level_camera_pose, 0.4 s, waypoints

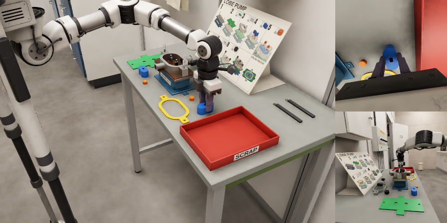R 119 606 874, -1 100 0, 43 0 -90, 33. Camera 633, -2 58 81, 100 3 0
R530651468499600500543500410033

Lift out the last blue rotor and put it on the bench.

R530652468500600500544500410046
